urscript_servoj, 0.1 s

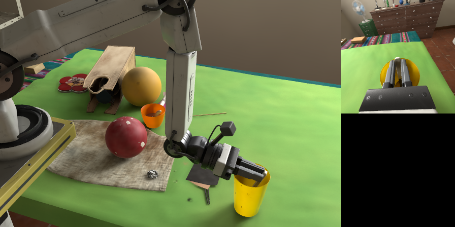R joints 48 69 113 42 -79 1, 327 -426 116, 0 -98 -21, -100 0 0, 12. Camera -277 -435 660, 78 28 -56, 33 -94 0
servoj([0.8372, 1.1956, 1.9743, 0.7290, -1.3834, 0.0192])
rq_move(209)

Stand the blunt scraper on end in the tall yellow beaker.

rq_move(160)
